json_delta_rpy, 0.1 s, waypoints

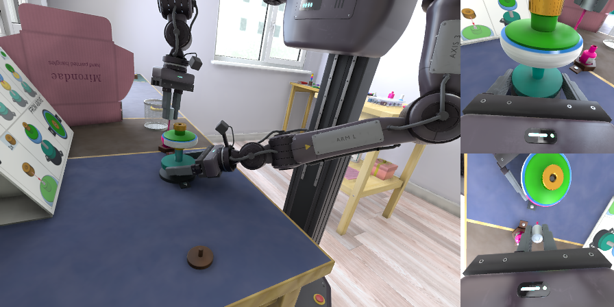R 428 -214 988, 14 10 -99, 97 19 16, 18. L 442 -126 877, 60 -74 -31, -78 -63 0, 90. Base. Camera 720 385 1173, -61 -68 -40, -77 62 12

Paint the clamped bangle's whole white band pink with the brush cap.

{"right": {"position": {"x": -24.7, "y": -57.2, "z": -9.6}, "rotation": {"roll": -1.4, "pitch": 2.7, "yaw": 0.0}, "grip": 0.11}, "left": {"position": {"x": 0.0, "y": -1.2, "z": 0.1}, "rotation": {"roll": 0.0, "pitch": 0.6, "yaw": 0.0}, "grip": 0.76}, "base": {"forward": 0.3, "left": 0.3, "turn_left": 0.0}}
